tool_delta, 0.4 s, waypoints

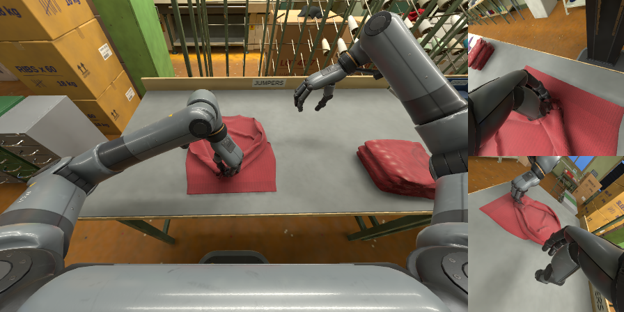R 267 336 471, 0 100 0, -100 0 7, 44, tips 17 17 124, 26 77 125, 6 77 125, -15 77 121. L -35 442 276, -23 97 10, -87 -25 42, 0, tips 17 -44 121, 25 -59 125, 6 -58 124, -13 -57 121. Base. Head 0 53. Camera 482, 0 80 60, 100 0 0

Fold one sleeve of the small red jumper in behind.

R500500500500500500501t500500500i500500500m500500500r500500500 L501490498500500500521t500518503i501492500m500491501r499489500 B500500500
